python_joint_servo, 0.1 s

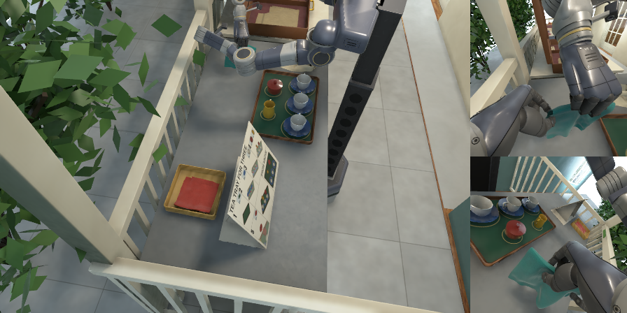R joints 15 84 -93 57 124 -80 -86, 504 -6 192, 0 0 -100, -54 84 0, 0, tips 15 40 124, 16 56 125, 7 43 71, -10 40 63, -22 40 57. L joints 19 78 -86 40 127 -73 -37, 581 39 192, -45 -28 -85, -52 86 -1, 0, tips 15 -39 123, 17 -54 124, 7 -45 62, -10 -43 56, -22 -42 51. Torso joints 636. Base. Camera -64 1333 1270, 24 -52 -82, -91 -42 0
right.servo_j([0.266, 1.473, -1.619, 0.988, 2.164, -1.396, -1.507])
right.gripper.move(0.000)
right.move_thumb(0.015, 0.040, 0.124)
right.move_index(0.016, 0.056, 0.125)
right.move_middle(0.007, 0.043, 0.071)
right.move_ring(-0.010, 0.040, 0.063)
right.move_little(-0.022, 0.040, 0.057)
left.servo_j([0.337, 1.362, -1.502, 0.703, 2.212, -1.266, -0.653])
left.gripper.move(0.000)
left.move_thumb(0.015, -0.039, 0.123)
left.move_index(0.017, -0.054, 0.124)
left.move_middle(0.007, -0.045, 0.062)
left.move_ring(-0.010, -0.043, 0.056)
left.move_little(-0.022, -0.042, 0.051)
torso.move(0.636)
base.move(0.000, 0.000, 0.000)

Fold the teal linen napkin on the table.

right.servo_j([0.272, 1.473, -1.619, 0.997, 2.163, -1.396, -1.504])
right.move_thumb(0.015, 0.041, 0.124)
right.move_index(0.016, 0.055, 0.124)
right.move_ring(-0.010, 0.040, 0.064)
right.move_little(-0.021, 0.040, 0.057)
left.gripper.move(0.001)
left.move_thumb(0.016, -0.045, 0.121)
left.move_index(0.018, -0.048, 0.122)
left.move_middle(0.007, -0.045, 0.063)
left.move_ring(-0.010, -0.043, 0.055)
left.move_little(-0.021, -0.042, 0.051)
base.move(0.000, 0.000, -0.001)
